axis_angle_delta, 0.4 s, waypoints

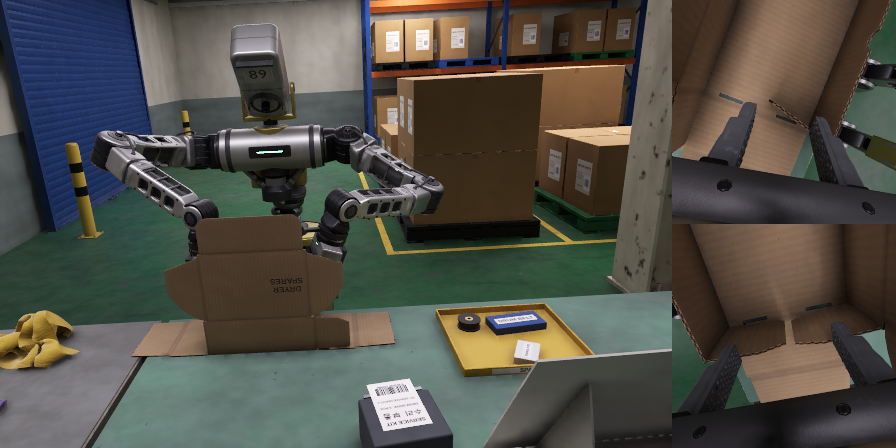R 446 -118 92, 1 1 -100, 100 1 1, 84. L 435 114 112, -3 -38 -93, -98 -16 10, 50. Base. Camera 1467 186 587, -95 -1 -30, 1 100 -5

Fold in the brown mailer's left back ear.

right position: -0.1 -0.2 -1.2; rotation: -0.31 0.75 -0.58 0.4; gripper: 8.4
left position: 4.6 9.9 -1.2; rotation: -0.31 0.45 0.84 41.5
base: 0.0 0.0 0.0
